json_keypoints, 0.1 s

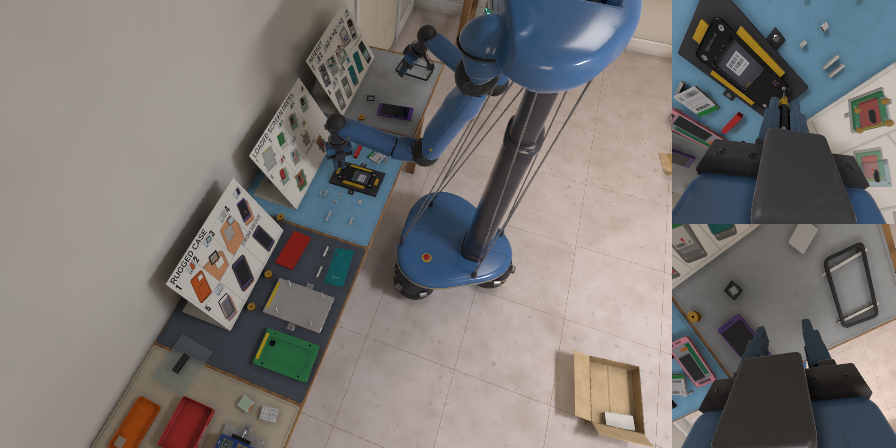R 399 -331 144, 34 -13 -93, -33 -95 1, 50. L 494 211 95, 0 0 -100, 82 57 0, 16. Base. Camera 33 1256 1518, 22 -47 -85, -93 -37 -4
{"right": {"points": [358.5, -316.0, 256.1, 410.7, -298.2, 144.0, 388.1, -364.0, 144.6]}, "left": {"points": [494.2, 211.8, 215.0, 508.5, 221.7, 94.9, 479.3, 201.3, 95.1]}, "base": [0.0, 0.0, 0.000]}

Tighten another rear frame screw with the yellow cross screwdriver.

{"right": {"points": [358.3, -316.0, 256.3, 410.5, -298.2, 144.2, 387.9, -364.0, 144.8]}, "left": {"points": [493.9, 212.2, 213.3, 499.1, 220.2, 93.3, 488.3, 203.4, 93.4]}, "base": [0.0, -0.2, 0.000]}
